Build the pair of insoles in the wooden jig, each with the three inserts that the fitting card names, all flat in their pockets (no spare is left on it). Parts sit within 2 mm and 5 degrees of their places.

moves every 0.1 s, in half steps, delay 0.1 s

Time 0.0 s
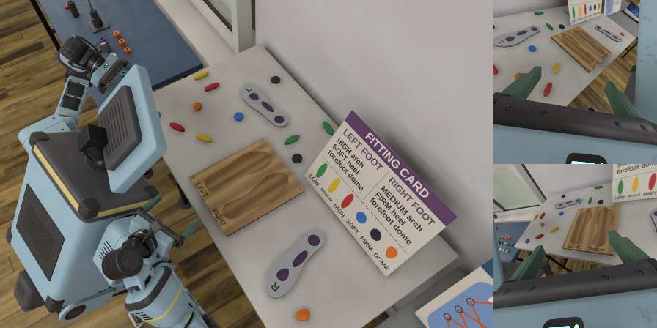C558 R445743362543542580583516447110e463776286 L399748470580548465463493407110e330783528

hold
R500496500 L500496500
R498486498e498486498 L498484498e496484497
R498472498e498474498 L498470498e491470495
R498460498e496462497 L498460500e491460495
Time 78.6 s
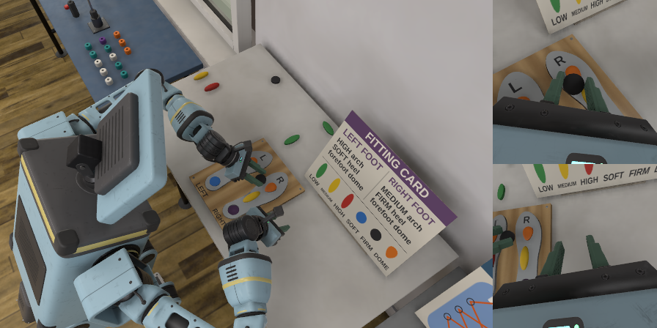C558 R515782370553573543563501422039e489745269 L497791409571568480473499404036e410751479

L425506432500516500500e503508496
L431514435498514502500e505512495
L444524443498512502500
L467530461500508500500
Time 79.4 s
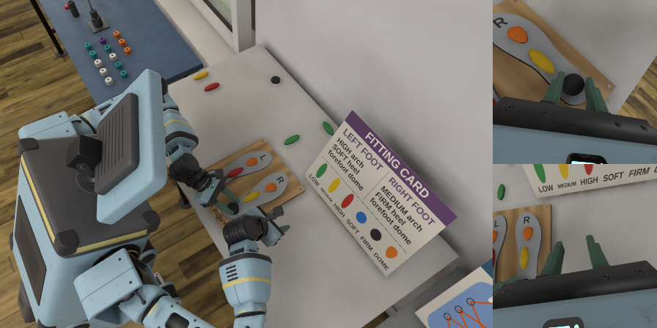C558 R515782370553573543563501422039e489745269 L479799390567568470460499408036e412757476

L500506500
L500512498
hold
hold
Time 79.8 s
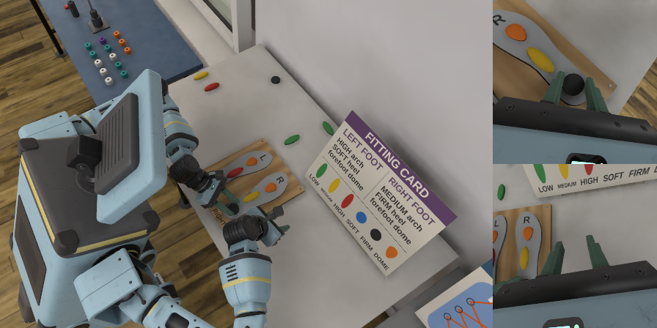C558 R515782370553573543563501422039e489745269 L479800390567568470460499408036e412758476

hold
L500502500500498500500
L500504502
L500506500
L500508500
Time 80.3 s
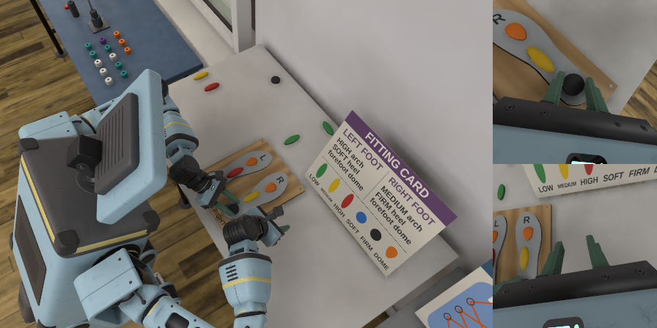C558 R515782370553573543563501422039e489745269 L479801390567568470461499408036e412759476

hold
hold
hold
L500500502
L499500504
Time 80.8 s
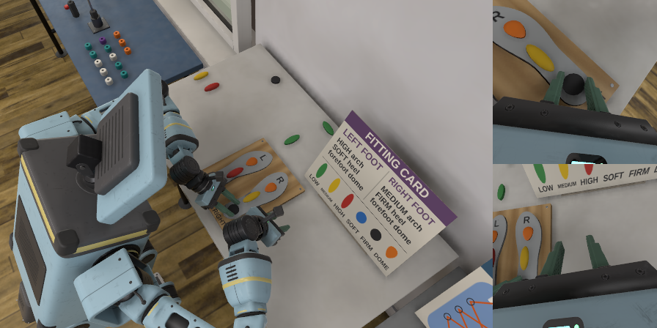C558 R515782370553573543563501422039e489745269 L479801390567568470461499408036e412760476

hold
hold
hold
L500500500500500500510
L500500500500500500508
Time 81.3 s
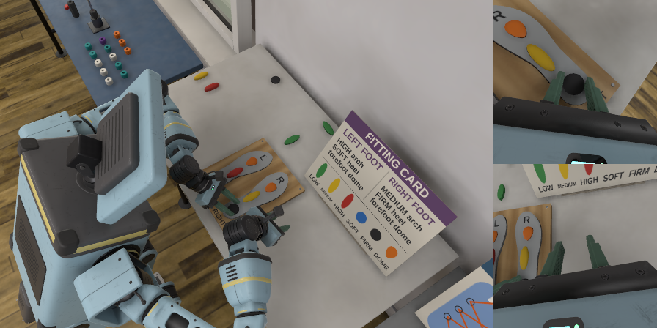C558 R515782370553573543563501422039e489745269 L479802390567568470461499408040e411760476

hold
hold
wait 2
R500500500500500500540 L497476504e499478504
R500500500500500500540 L494450511500498500500e497460508
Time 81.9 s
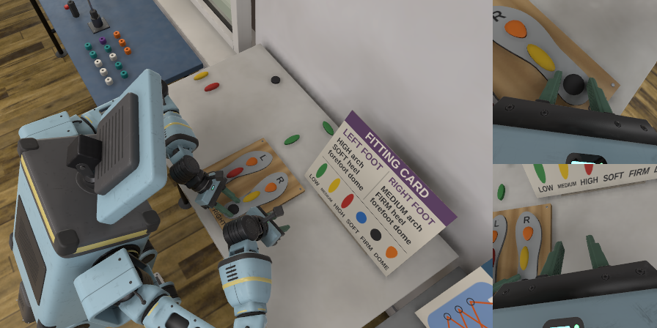C558 R515782370553573543563501422039e489745269 L479799391567568470461499408044e411758476

R500500500500500500540 L481436536500492500500e478454527
R500500500500500500540 L465434560500488500540e457454546
R500500500500500500540 L456442578500486500540e439460556
R500500500500500500528 L451454588500486502540e424468560
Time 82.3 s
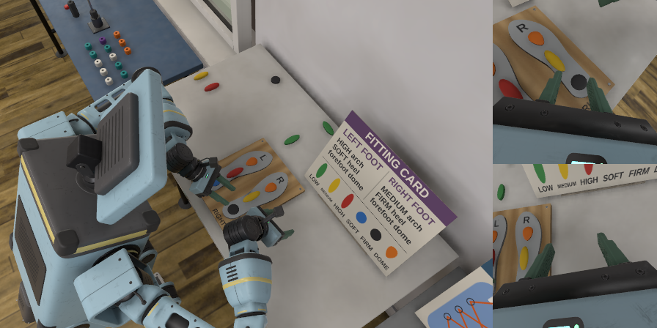C558 R515782370552573543563501422089e489745269 L473787400569568475467499406057e402748485

L450460592502484502540e417472558
L450462592502484502532e412474552
R500500500 L454462594500484502500e404478547
L457464597500484502500e399480540
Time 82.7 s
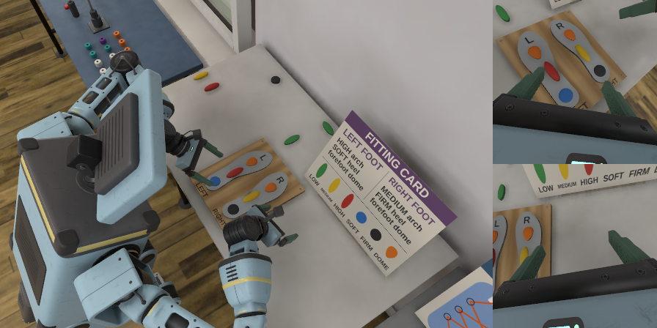C558 R516782370552573544563501422110e489745269 L461778420571569483478499402110e382743496

Re500496498 L454464592502484502500e398482533
L449466583502484500500e403488524
L457476560500488500500e419494514
L470484538500494502500
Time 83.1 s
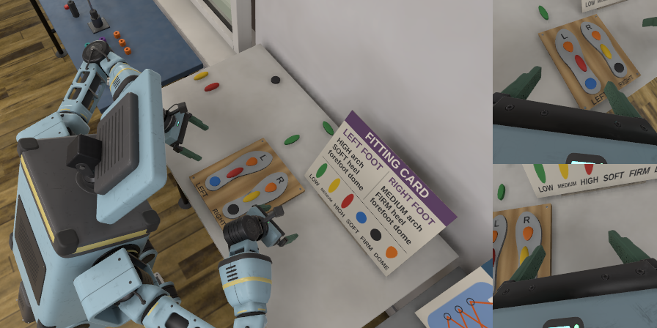C558 R515782370552573544563501422110e489744269 L451770439572569492490500401110e361740502

L485492518
L497500506500498500500
R500500500 L500502500
hold
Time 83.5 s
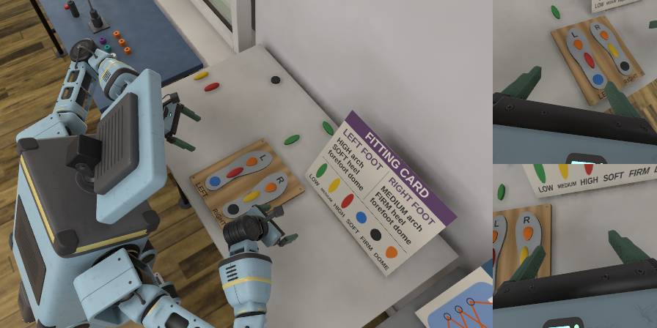C558 R516782370552573543563501422110e489744269 L448769442572569494492499400110e358740502

hold
hold
hold
hold
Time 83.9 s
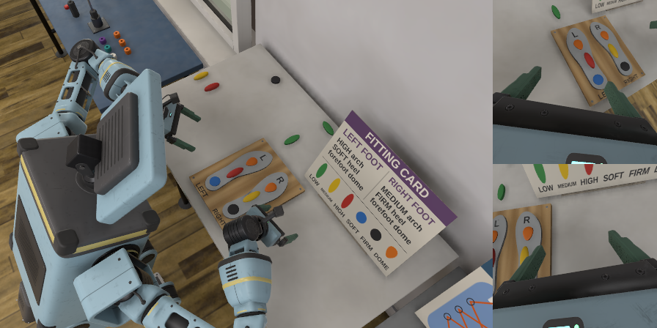C558 R515782370552573543563501422110e489744269 L448769442572569494492499400110e358740502

hold
hold
hold
hold
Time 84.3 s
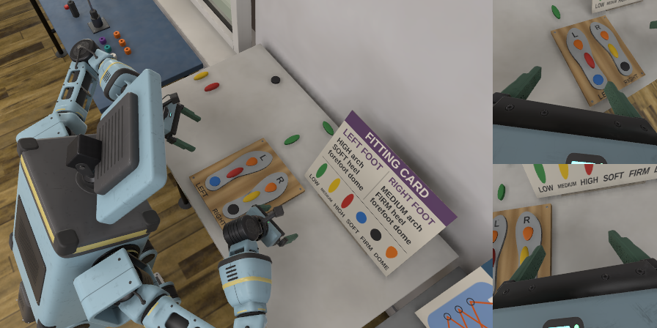C558 R515782370552573543563501422110e489744269 L448769442572569494492499400110e358740502

done
